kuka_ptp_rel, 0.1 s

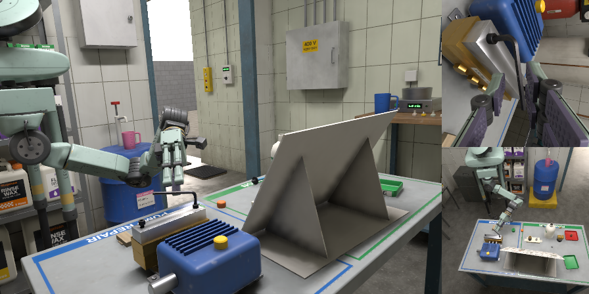R joints -72 62 56 109 88 72 -63, 786 72 144, 60 -63 -50, 27 -43 86, 22. Torso joints 588. Base. Camera 1293 -399 361, -60 77 -20, 79 60 -6

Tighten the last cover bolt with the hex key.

PTP_REL {A1 0.57, A2 0.00, A3 0.08, A4 -0.72, A5 -0.22, A6 -0.16, A7 -0.35}
GRIP(16.0)
